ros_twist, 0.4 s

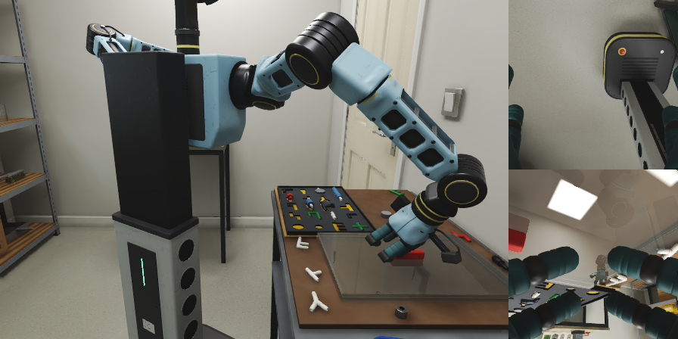R -7 -556 82, 23 47 -85, -89 45 1, 17, tips 19 -16 109, 19 17 109, -19 16 109, -19 -17 109. L 367 299 254, 0 0 -100, 0 -100 0, 112, tips 19 66 131, 19 -66 131, -19 -66 131, -19 66 131. Base. Camera -645 -620 430, 83 49 -29, 51 -86 1

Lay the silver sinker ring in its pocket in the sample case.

right_twist: {linear: {x: -0.140, y: -0.077, z: -0.024}, angular: {x: -0.04, y: 0.01, z: -0.41}}
right_gripper: {position: 0.017}
right_thumb: {thumb_x: 0.000, thumb_y: 0.000, thumb_z: 0.000}
right_index: {index_x: 0.000, index_y: 0.000, index_z: 0.000}
right_middle: {middle_x: 0.000, middle_y: 0.000, middle_z: 0.000}
right_ring: {ring_x: 0.000, ring_y: 0.000, ring_z: 0.000}
left_twist: {linear: {x: -0.001, y: 0.000, z: 0.001}, angular: {x: 0.00, y: 0.00, z: 0.00}}
left_gripper: {position: 0.112}
left_thumb: {thumb_x: 0.000, thumb_y: 0.000, thumb_z: 0.000}
left_index: {index_x: 0.000, index_y: 0.000, index_z: 0.000}
left_middle: {middle_x: 0.000, middle_y: 0.000, middle_z: 0.000}
left_ring: {ring_x: 0.000, ring_y: 0.000, ring_z: 0.000}
cmd_vel: {linear: {x: 0.000, y: 0.000}, angular: {z: 0.000}}
